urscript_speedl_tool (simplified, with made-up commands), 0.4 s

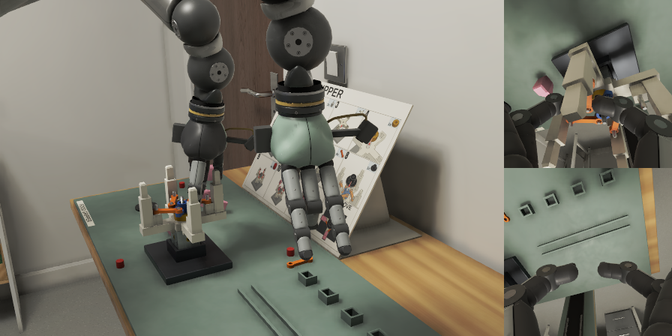R 54 298 655, 1 100 0, 18 0 -98, 20, tips 0 -20 129, 23 101 131, 0 18 130, -23 102 129. L -109 360 904, -16 99 2, -7 1 -100, 8, tips 0 13 129, 23 -101 131, 0 -12 131, -23 -100 132. Base. Camera 479, -1 32 95, 100 4 0

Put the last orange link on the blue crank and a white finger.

right: speedl(in_tool([0.020, -0.089, 0.064, 0.01, -0.01, -0.53]), a=5)
right: rq_move(195)
right: set_thumb([0.000, -0.013, 0.000])
right: set_index([0.000, 0.000, 0.000])
right: set_middle([0.000, 0.013, 0.001])
right: set_ring([0.000, 0.000, 0.000])
left: speedl(in_tool([-0.046, -0.046, -0.089, -0.01, 0.14, -0.15]), a=5)
left: rq_move(240)
left: set_thumb([0.000, 0.000, 0.000])
left: set_index([0.000, -0.005, -0.006])
left: set_middle([0.000, 0.000, 0.000])
left: set_ring([0.000, 0.000, 0.000])
set_base([0.000, 0.000, 0.000])
